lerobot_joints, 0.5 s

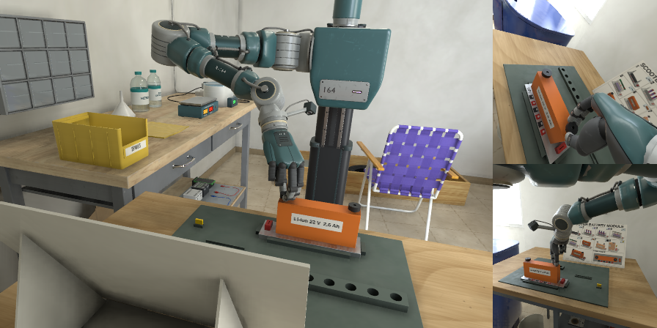R joints 97 55 -117 131 46 -48 60, 432 -70 937, -1 0 -100, 82 58 -1, 17, tips 15 28 124, 24 59 126, 6 61 125, -10 42 56, -22 42 51. Torso joints 723. Base. Camera 1101 28 1250, -90 -26 -35, -29 96 4
{"j1.pos": 96.5, "j2.pos": 54.5, "j3.pos": -116.7, "j4.pos": 131.2, "j5.pos": 45.5, "j6.pos": -47.7, "j7.pos": 59.7, "grip.pos": 18, "thumb_x.pos": 14.9, "thumb_y.pos": 28.1, "thumb_z.pos": 123.9, "index_x.pos": 23.8, "index_y.pos": 59.0, "index_z.pos": 125.6, "middle_x.pos": 5.6, "middle_y.pos": 61.0, "middle_z.pos": 125.3, "ring_x.pos": -10.1, "ring_y.pos": 42.3, "ring_z.pos": 55.9, "little_x.pos": -21.9, "little_y.pos": 41.8, "little_z.pos": 50.9, "t1.pos": 723.4, "forward.pos": 0.0, "left.pos": 0.0, "turn_left.pos": 0.0}

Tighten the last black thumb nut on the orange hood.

{"j1.pos": 86.7, "j2.pos": 37.0, "j3.pos": -105.8, "j4.pos": 131.4, "j5.pos": 44.4, "j6.pos": -98.3, "j7.pos": 121.4, "grip.pos": 2, "thumb_x.pos": 16.5, "thumb_y.pos": 41.8, "thumb_z.pos": 120.1, "index_x.pos": 22.1, "index_y.pos": 50.6, "index_z.pos": 122.7, "middle_x.pos": 5.4, "middle_y.pos": 52.3, "middle_z.pos": 121.7, "ring_x.pos": -10.1, "ring_y.pos": 43.3, "ring_z.pos": 55.9, "little_x.pos": -21.5, "little_y.pos": 41.8, "little_z.pos": 50.8, "t1.pos": 721.0, "forward.pos": -0.1, "left.pos": 0.0, "turn_left.pos": 0.0}
